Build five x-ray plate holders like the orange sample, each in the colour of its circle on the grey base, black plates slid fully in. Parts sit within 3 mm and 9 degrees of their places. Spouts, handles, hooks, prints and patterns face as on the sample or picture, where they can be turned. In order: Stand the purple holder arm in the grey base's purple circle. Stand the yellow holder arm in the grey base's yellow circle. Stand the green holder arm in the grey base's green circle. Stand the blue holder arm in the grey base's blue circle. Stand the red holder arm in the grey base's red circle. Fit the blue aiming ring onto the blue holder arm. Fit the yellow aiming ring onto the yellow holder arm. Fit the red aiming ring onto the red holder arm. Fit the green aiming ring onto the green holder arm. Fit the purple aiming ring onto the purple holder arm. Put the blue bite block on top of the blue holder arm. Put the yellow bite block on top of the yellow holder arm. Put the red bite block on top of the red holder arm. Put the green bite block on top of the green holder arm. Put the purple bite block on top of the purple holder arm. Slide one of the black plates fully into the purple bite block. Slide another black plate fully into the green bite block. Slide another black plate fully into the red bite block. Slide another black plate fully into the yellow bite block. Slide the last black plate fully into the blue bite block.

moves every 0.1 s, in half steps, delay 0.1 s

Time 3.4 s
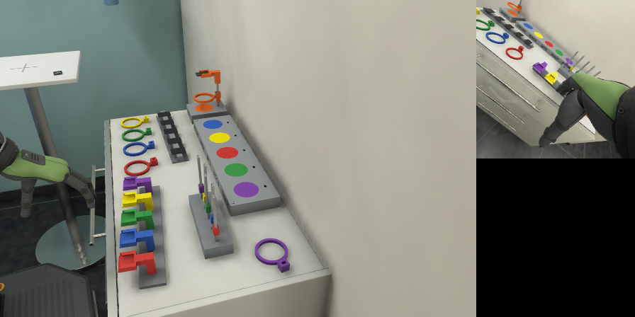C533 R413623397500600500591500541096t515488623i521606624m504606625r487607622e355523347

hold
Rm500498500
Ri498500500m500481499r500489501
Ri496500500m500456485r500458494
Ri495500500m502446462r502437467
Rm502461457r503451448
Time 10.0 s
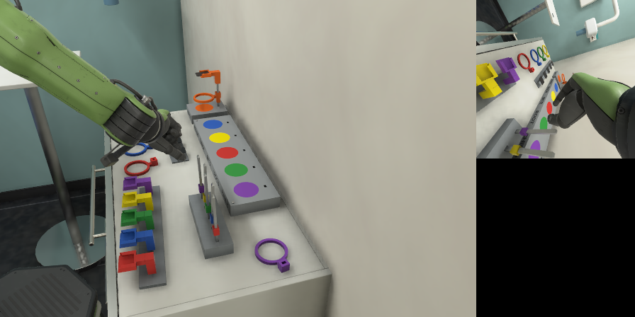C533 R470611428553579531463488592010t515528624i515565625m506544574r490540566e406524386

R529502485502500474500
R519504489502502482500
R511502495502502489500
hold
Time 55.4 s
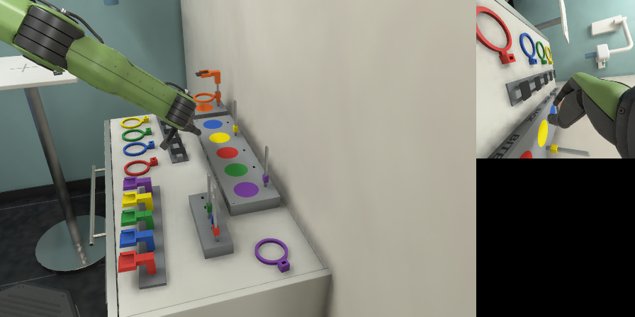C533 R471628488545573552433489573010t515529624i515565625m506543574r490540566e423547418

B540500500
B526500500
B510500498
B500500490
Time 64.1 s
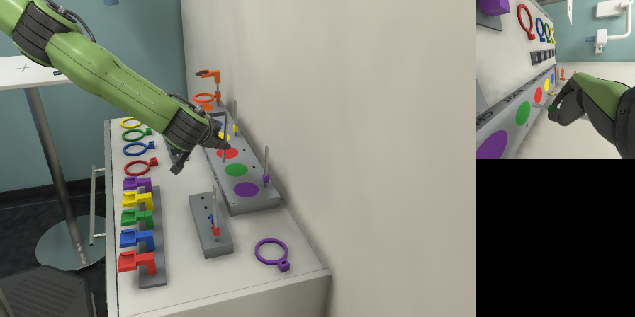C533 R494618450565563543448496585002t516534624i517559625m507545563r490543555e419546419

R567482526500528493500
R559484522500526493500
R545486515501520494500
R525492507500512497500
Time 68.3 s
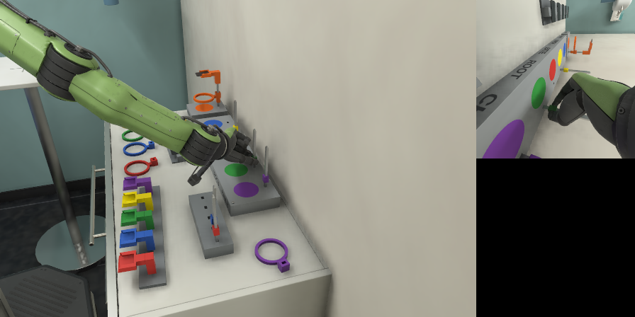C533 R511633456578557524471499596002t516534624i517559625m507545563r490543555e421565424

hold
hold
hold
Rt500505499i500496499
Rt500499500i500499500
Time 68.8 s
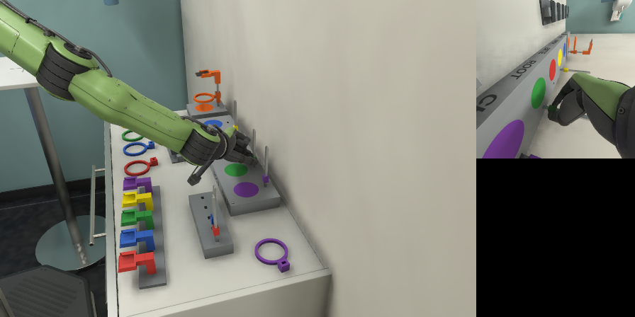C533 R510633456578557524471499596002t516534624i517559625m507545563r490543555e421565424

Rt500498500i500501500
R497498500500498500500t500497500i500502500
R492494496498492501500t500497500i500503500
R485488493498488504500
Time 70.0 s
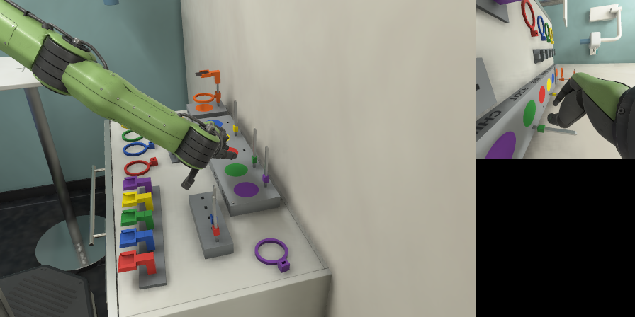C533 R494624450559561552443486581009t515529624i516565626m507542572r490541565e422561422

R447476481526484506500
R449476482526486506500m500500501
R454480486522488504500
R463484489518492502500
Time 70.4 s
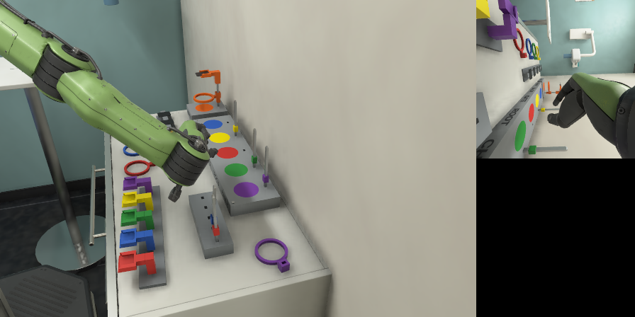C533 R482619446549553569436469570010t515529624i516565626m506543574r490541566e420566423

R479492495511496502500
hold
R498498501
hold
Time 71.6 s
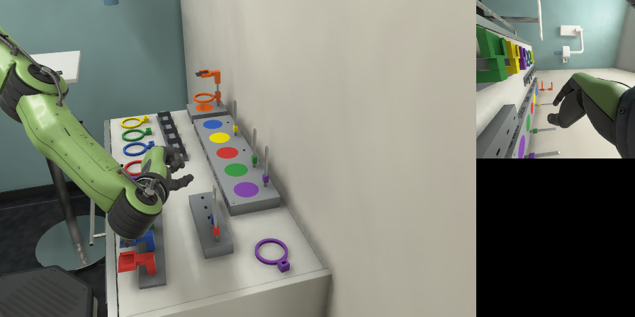C533 R472617413559547565447462576010t515529624i516565626m506543574r490541566e412568406

B500500470
hold
R502500506
hold
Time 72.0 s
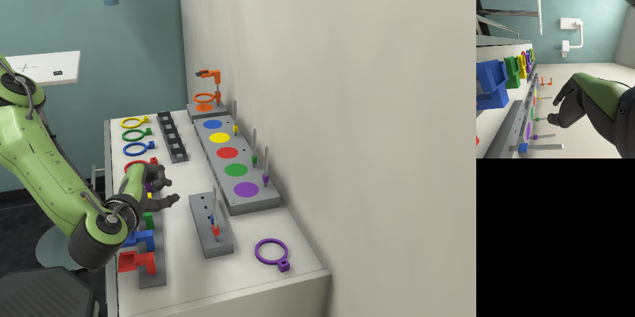C533 R468616400564547560453462580010t515529624i516565626m506543574r490541566e407568396

R501500502
hold
hold
hold
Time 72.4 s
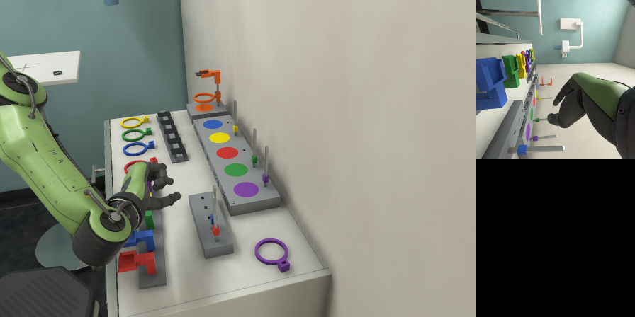C533 R469617401564547561452462580010t515529624i516565626m506543574r490541566e407568396

hold
R509506499493502500500
R518512495484502501500
R525518490475504503500
R529522489471506503500
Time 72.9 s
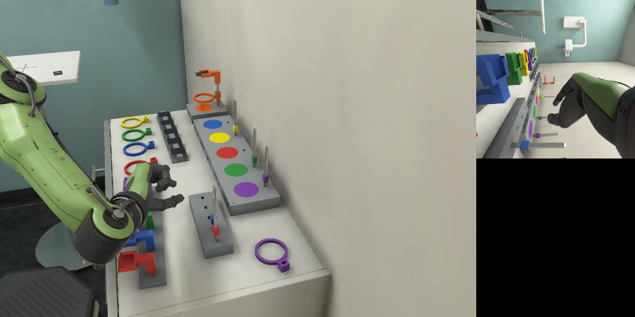C533 R471618401564551557453467582010t515529624i516565626m506543574r490541566e407567395

R535526490470508502500
R538526491470510499500
R538524495475512496500
R536520499484512494500
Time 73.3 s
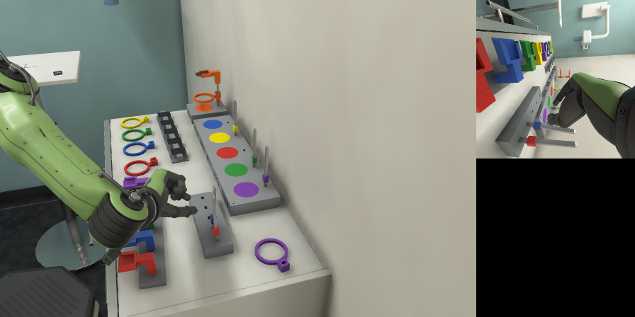C533 R478624398566563541458485590010t515529624i516565626m506543574r490541566e407561391

R528516502491512494500
R521510505497508495500
R511504505
R504500502500502500500
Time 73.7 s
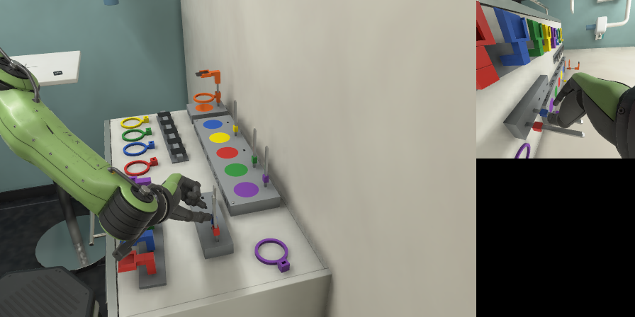C533 R484627398572563531465494593010t515529624i516565626m506543574r490541566e408561391

R500500500
hold
hold
R503506500499502498500
R507512503496504498500
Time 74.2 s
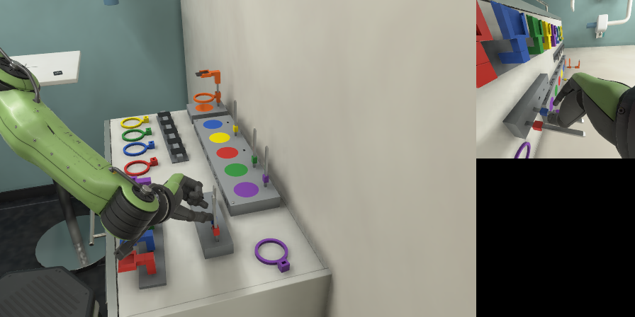C533 R485628398572563530466494594010t515529624i516565626m506543574r490541566e408561391

R508518504495506496500
R511522505495508496500t500503500i500496500
R511520505495508496500t500504500i500495500
R508514504496506498500t500504500i500494500
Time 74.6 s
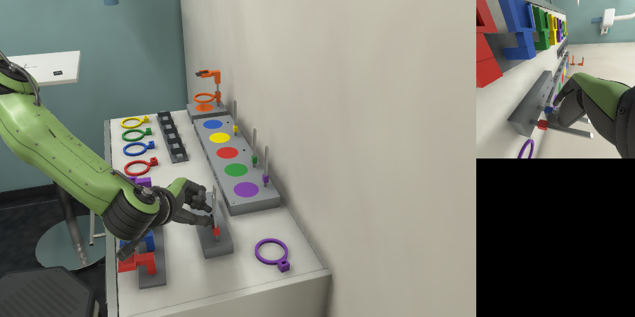C533 R487631399575562525470498595009t515530624i516564626m506543574r490541566e407562392

R504508502t500504500i501494500
Ri501494500
Rt500502500i500496499
Rt501506498i501492497m500500498r500500498
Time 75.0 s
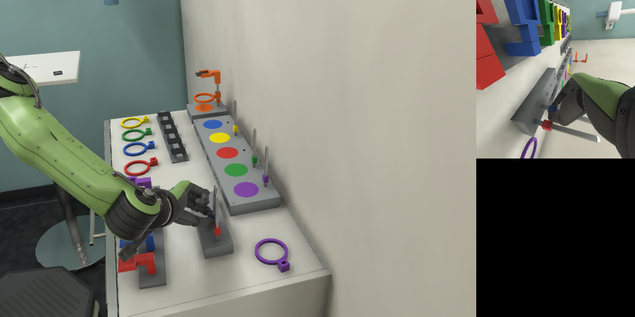C533 R488633399576562521473500596003t515533624i516559626m506543574r490541566e407562392

Rt501510497i502490496m500500497r500500497
R500500500m500500497r500500497
Rt501511497i502489496m500500497r500500497
Rm500500497r500500497
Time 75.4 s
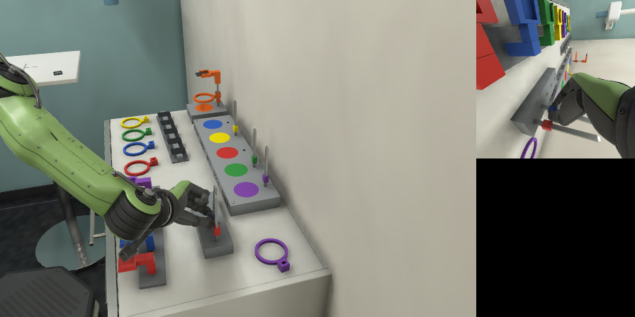C533 R488633399576562522473500596002t515534624i516558626m506543572r490541563e407562392

Rm500500497r500500497
R500490500t501510497m500500497r500501497e500488500
R500472500e500472500
R500458500m500500497r500501497e500458500
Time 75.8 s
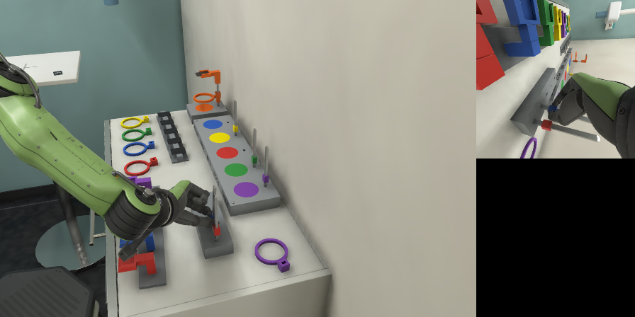C533 R488633399576562522473500596002t516534624i516558626m506544568r490541559e407562392

R498456501e500456500
R497464502m500500497r500501498e499462498
R498478501e499478498
hold
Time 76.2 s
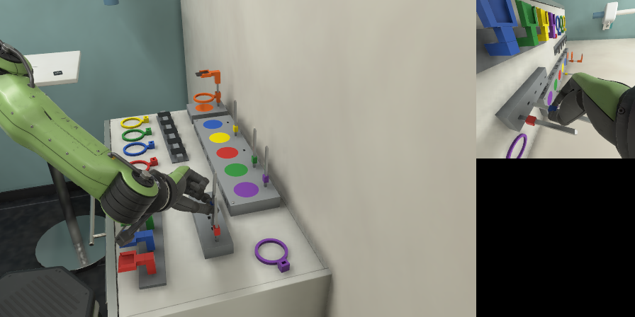C533 R488624399576562522473500596002t516534624i516558626m506544565r490542556e407553392

Rm500501499r500501500
R500500500
hold
hold
B500500505
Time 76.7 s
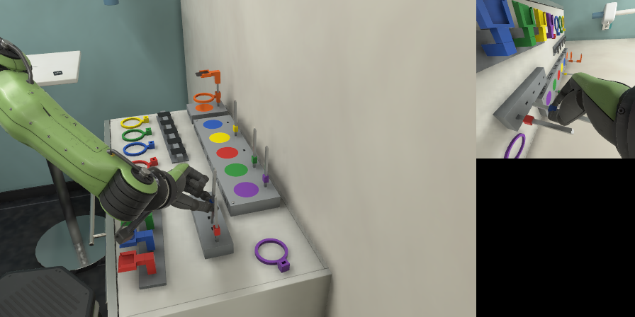C533 R488623399576562522473500596002t516534624i516558626m506545563r490543556e407552392

B500500518
R501500502 B500500536
R502500506 B500500551
B500500561
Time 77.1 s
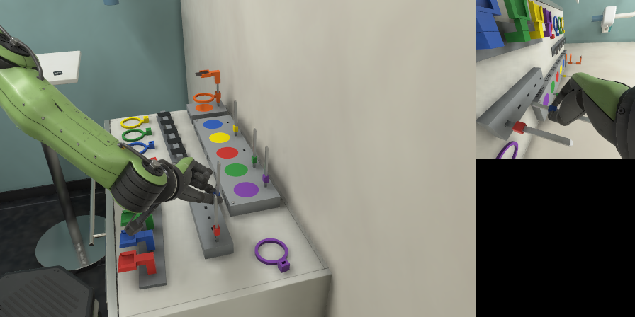C533 R491623408575561526468500595002t516534624i517558626m506545563r490543556e410552397

B500500566
R498498501 B500500566
B500500561
B500500551
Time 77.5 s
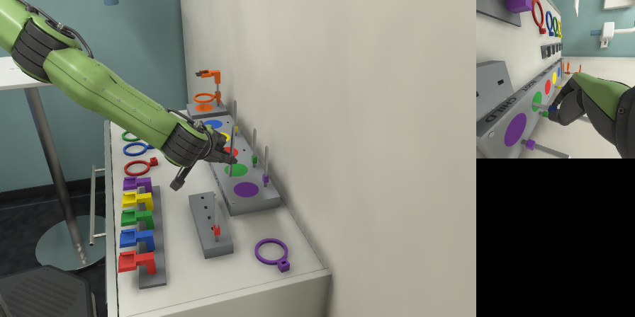C533 R497623450567562541448500585002t516534624i517558626m506545563r490543556e421552423

B500500537
R500500497 B500500520
R499498496
R498498494
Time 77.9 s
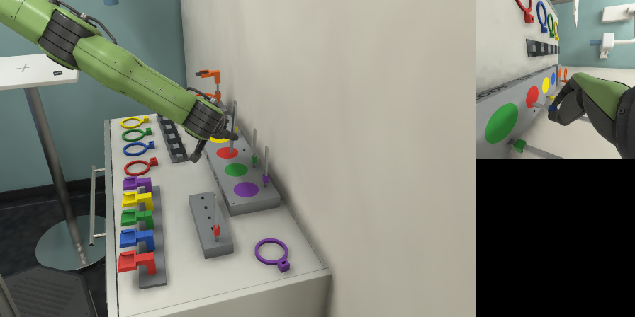C533 R497623468563562547440500580002t516534624i516558626m506545563r490543556e423552432

hold
R500500500
hold
hold
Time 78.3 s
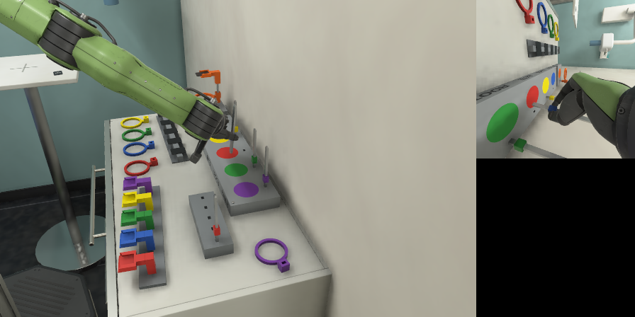C533 R497623467563562547440500580002t516534624i517558626m506545563r490543556e423552431

hold
R486498507496494505500
R473498521492488513500
R464496550487484516500
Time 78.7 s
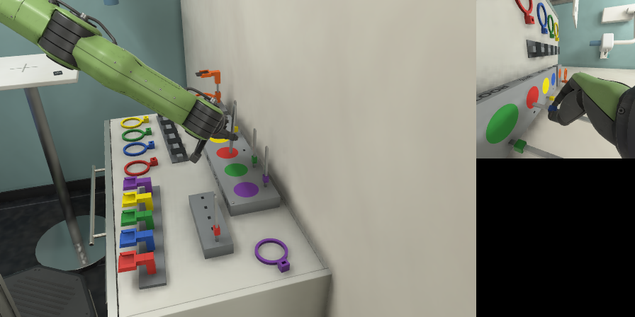C533 R496623468561563548439500579002t516534624i517558626m506545563r490543556e424551431

R459496575486484515500
R466496594487488509500t502511497i501490497
R477494604490496500500
R488496601494504495500
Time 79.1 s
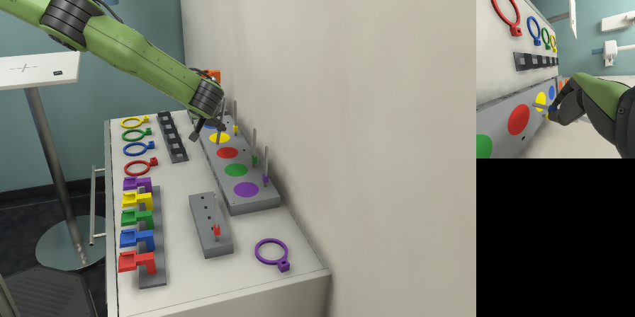C533 R488623483550573547431501572002t516534624i516558626m506545563r490543556e427542432

R491496592498510490500
R496498581502516486500
R501498572507520485500
R508498560508526487500
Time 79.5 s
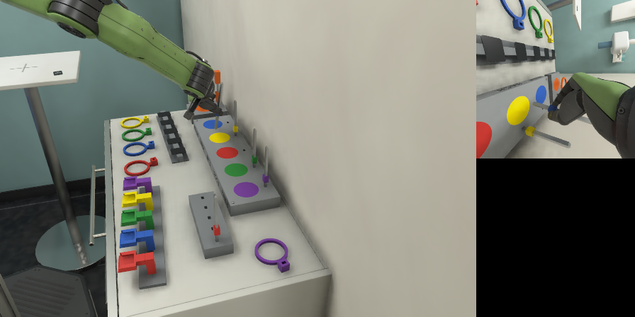C533 R486623503558570541436507577002t516535624i516559626m506545563r490543556e430538435

R514498551510530486500
R517502542512532489500
R520508532514534493500
R516514520512528496500
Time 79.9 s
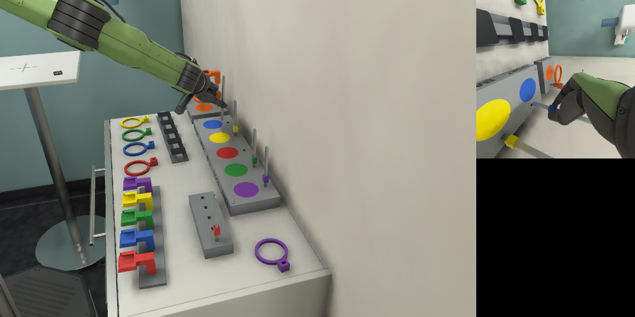C533 R489622514572562532455507589002t516535624i516559626m506545563r490543556e427546435

R510518510509522499500
R505514504
R501506502503504500500
hold
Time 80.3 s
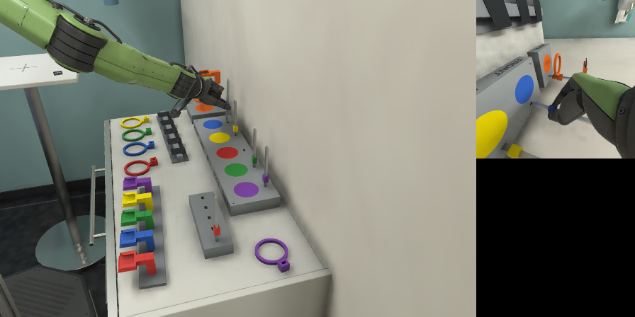C533 R492625517577559523470501595002t516535624i516559626m506545563r490543556e424556436

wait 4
R498498501
hold
hold
hold
R499498498499500498500t500510497i501488496
R499500498
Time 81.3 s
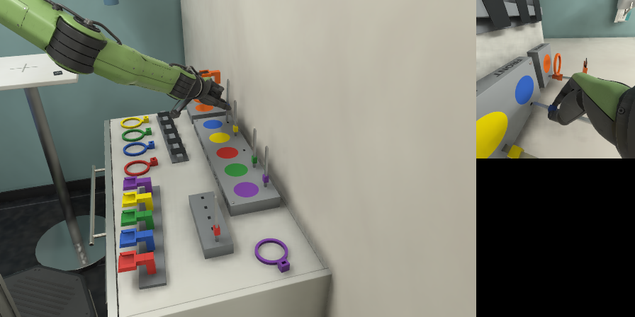C533 R492625517577559523471500596002t516535624i516559626m506545563r490543556e423556436

R500502500499500498500
R502504499500502497500
R503506500500502497500
R500506503500502497500
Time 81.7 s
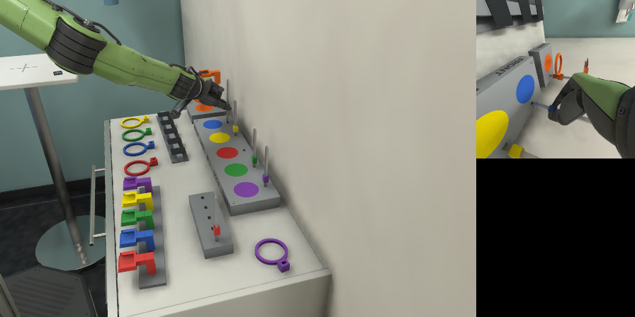C533 R492626517578558523471502596002t516535624i516559626m506545563r490543556e423556436

R498506504
R497504502500500497500
R497502502
hold
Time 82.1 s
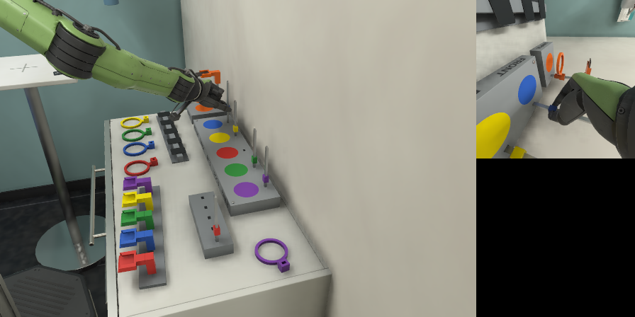C533 R492627517579557522472502596002t516535624i516559626m506545563r490543556e422559437

hold
hold
hold
R498504501
R498516501e500518500
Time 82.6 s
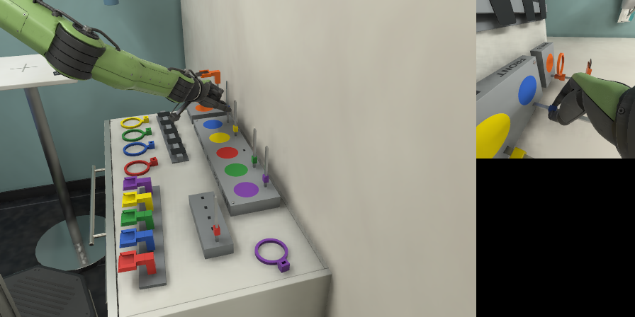C533 R492627517579557522471502596002t516535624i516559626m506545563r490543556e422559437

R500530500e502530499
R501532502e503532500
R501520502e503520500
hold
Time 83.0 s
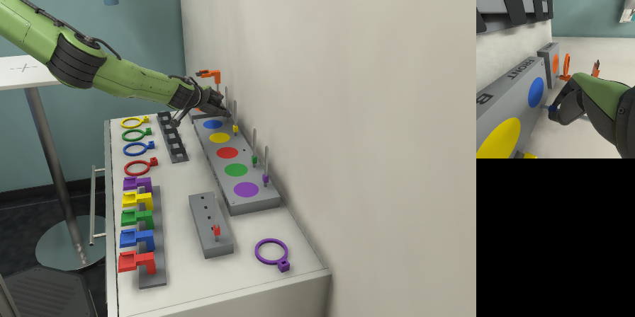C533 R492633518579557522472502596002t515535624i516559626m506545563r490543556e422565437

hold
hold
hold
R500502500
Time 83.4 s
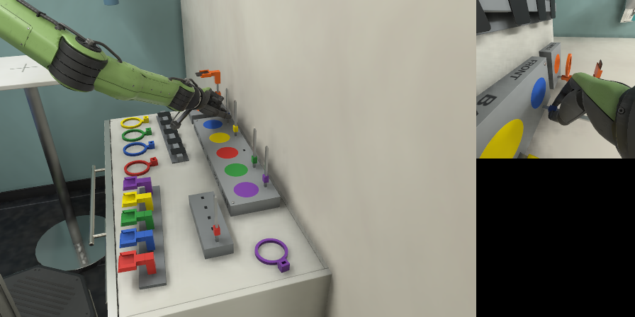C533 R492633518579557522472502596002t515535624i516559626m506545563r490543556e422565437

Rt501505498i501494498
Rt500501500i500499500
R497498500t500499500i500501500
Rt500498500i500503500
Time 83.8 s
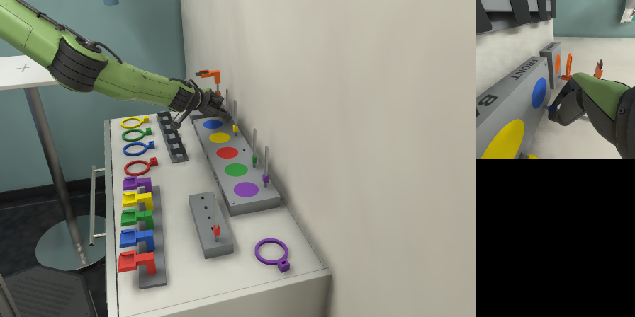C533 R492634518579557522472502596003t515534624i516559626m506545563r490543556e422566437

R496496498498500501500t500497500i499504500
R491492497495500503500t500495500i499506500m500500502r500499502
R482488495491498504500t500497500i500504499r500498506
R475482493487498506500m500499507r500497507
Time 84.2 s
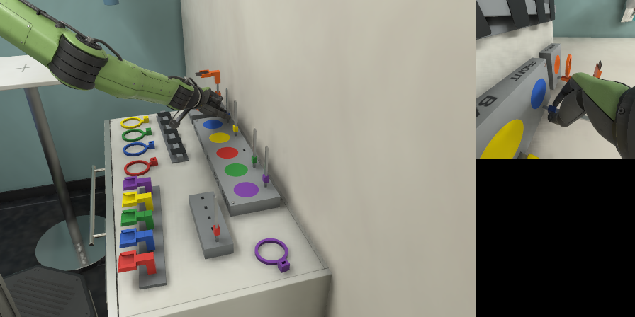C533 R491633517578558522471503596009t515530624i515564626m506545564r490543556e423563436

R473480492486500507500m500499504r500498506
R478484496487502506500i500499500r500499504
R484490499492502506500m500499504
hold
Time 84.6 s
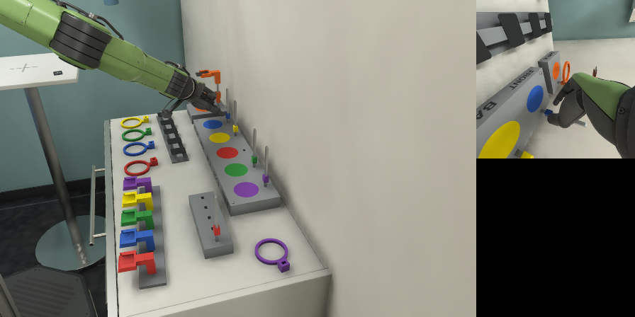C533 R486629516576563516471511595011t515529624i515566625m506544569r490540564e427552435

Rr500500501
Rm500501502
hold
B500500497
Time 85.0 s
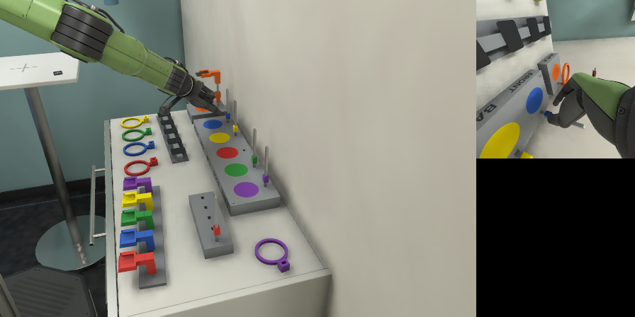C533 R485629516575565515471512595010t515529624i516565625m507543573r490540566e428550435

Rm500500501 B500500487
B500500471
R500500497 B500500456
R501500494 B500500444
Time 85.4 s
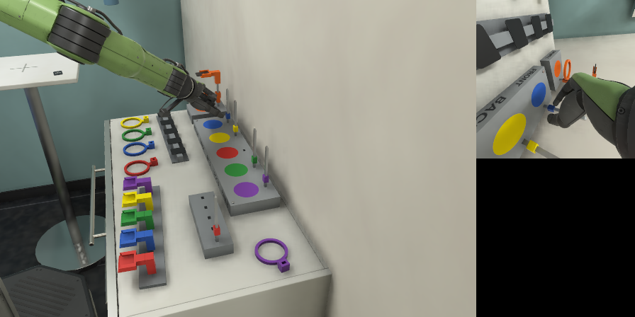C533 R488629506576564510477512597010t515529624i516565625m507543574r490540566e426550426

B500500435
B500500430
R500500500 B500500430
B500500433
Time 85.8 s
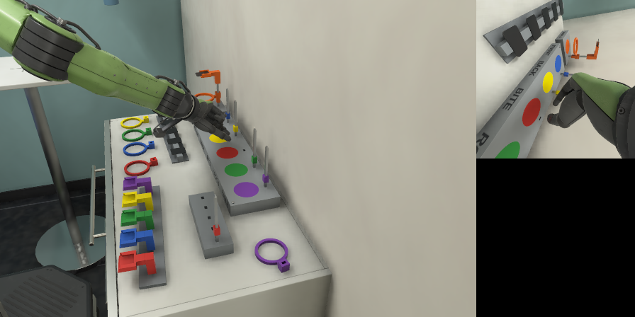C533 R493629473576565497493512599010t515529624i516565625m507543574r490540566e420550408

B500500439
B500500449
R500498503 B500500463
B500500478
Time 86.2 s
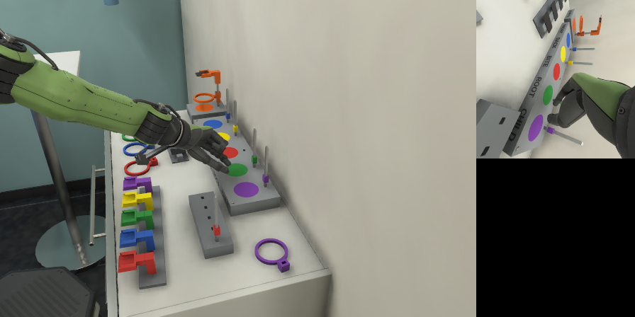C533 R493629438574565484512512599010t515529624i516565625m507543574r490540566e409550388

R499498506
hold
hold
hold
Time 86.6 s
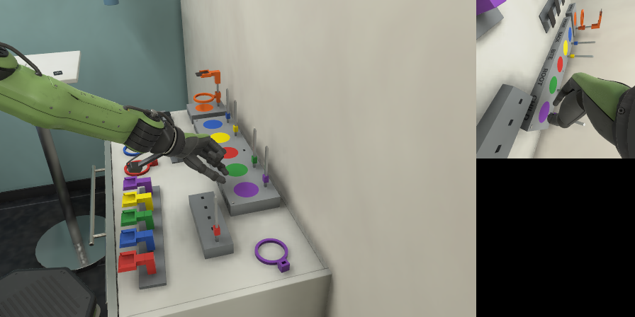C533 R492629432574565481516512598010t515529624i516565625m507543574r490540566e406550384

hold
R497500495500492503500
R495500489499482506500
R490500482499474508500
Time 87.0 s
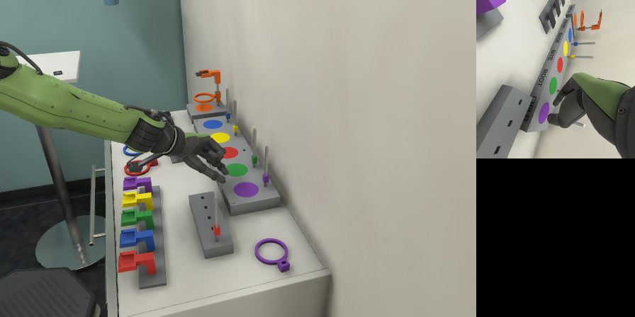C533 R492629431574565482513512598010t515529624i516565625m507543574r490540566e407549384

R487500478498470511500
R485496474499468513500
R485492471500470514500
R486488469500472514500
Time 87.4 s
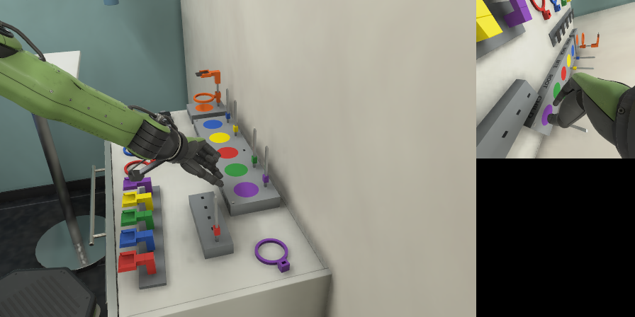C533 R490629427571571497491513599010t515529624i516565625m507543574r490540566e410542384

R484484467503474515500
R484480463505476514500
R484476460505478514500
R484474455506480513500
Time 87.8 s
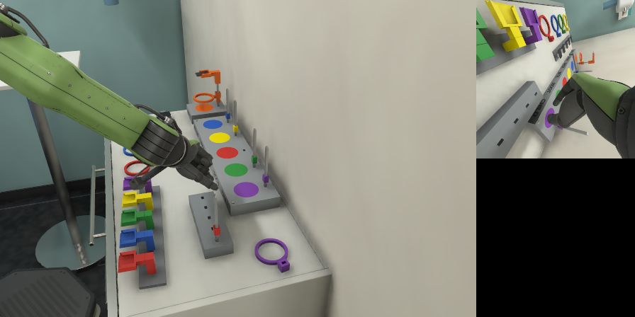C533 R486626420562577512470509595010t515529624i516565625m507543574r490540566e412538386

R481470452508484511500
R481466445510486508500
R480464436512488504500
R485464425513492498500
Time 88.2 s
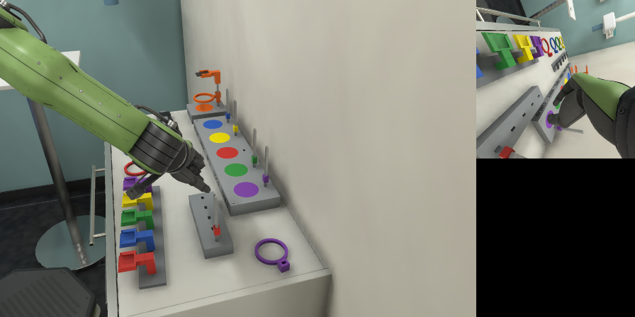C533 R482619408553581526457500590010t515529624i516565625m507543574r490540566e411538385

R491462421513498491500
R509468433513508481500
R526478450512516475500
R529488472510516476500
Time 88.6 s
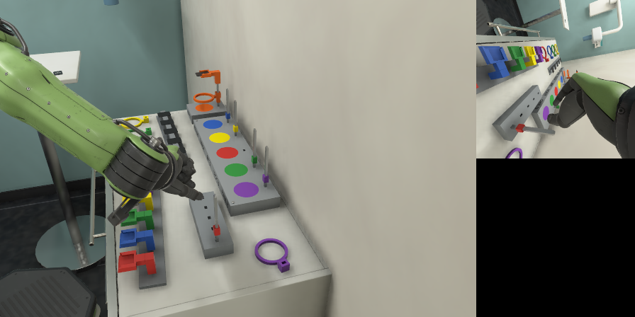C533 R481612394559574533456495590010t515529624i516565625m507543574r490540566e409543384

R526496489508514480500
R518500497
hold
R500498500499502498500
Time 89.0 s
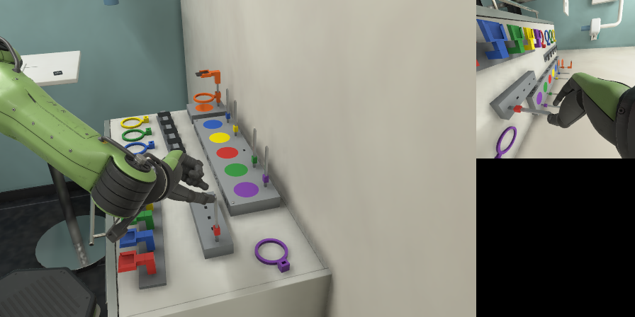C533 R487610390571563531464495593010t515529624i516565625m507543574r490540566e408548384

hold
hold
hold
hold
